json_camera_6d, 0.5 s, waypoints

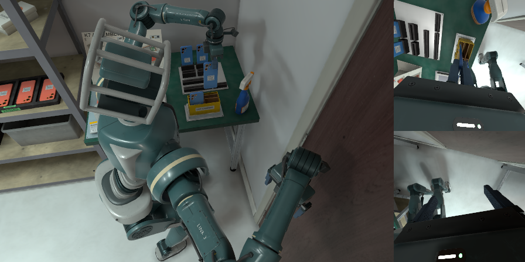R 251 194 769, 3 58 81, 54 67 -50, 110. L 73 -282 1118, 3 58 82, 15 80 -57, 7. Base. Camera 1739, -3 -58 -81
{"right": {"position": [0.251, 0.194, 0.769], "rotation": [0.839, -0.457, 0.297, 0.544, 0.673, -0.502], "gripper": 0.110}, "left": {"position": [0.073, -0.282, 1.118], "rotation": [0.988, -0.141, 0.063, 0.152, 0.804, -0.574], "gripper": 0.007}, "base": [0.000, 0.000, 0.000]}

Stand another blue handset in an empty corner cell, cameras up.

{"right": {"position": [0.251, 0.194, 0.769], "rotation": [0.839, -0.457, 0.296, 0.544, 0.673, -0.501], "gripper": 0.110}, "left": {"position": [0.079, -0.237, 1.098], "rotation": [0.989, -0.138, 0.056, 0.144, 0.801, -0.580], "gripper": 0.000}, "base": [0.000, 0.000, 0.000]}
